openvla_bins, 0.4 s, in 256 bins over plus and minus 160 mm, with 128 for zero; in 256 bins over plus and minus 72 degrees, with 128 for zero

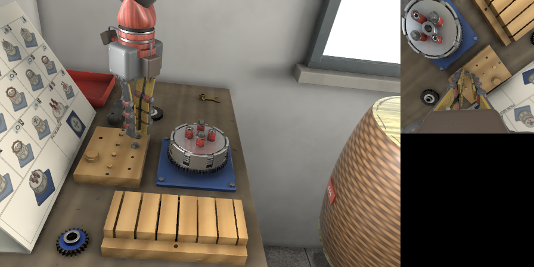R -135 -16 652, -12 83 55, -60 38 -71, 16. Base. Camera 1256, 12 -83 -55

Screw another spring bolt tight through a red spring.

126 131 129 129 120 122 31 128 128 128
